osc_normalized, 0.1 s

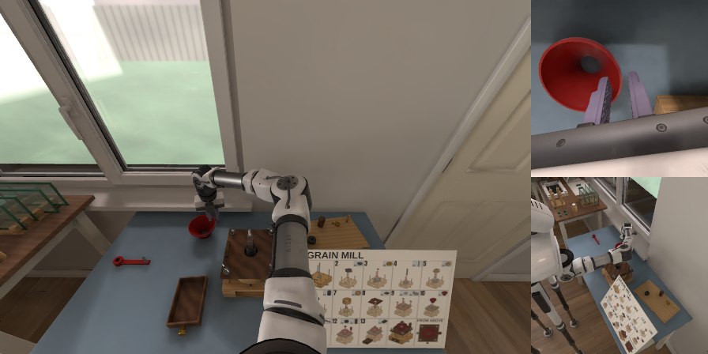R 746 337 103, 0 1 -100, 40 -91 0, 22. Base. Camera 255 16 725, 79 15 -60, 18 -98 0

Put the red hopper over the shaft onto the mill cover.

[0.004, -0.003, -0.054, 0.000, 0.000, 0.000, 0.60, 0.000, 0.000, 0.000]
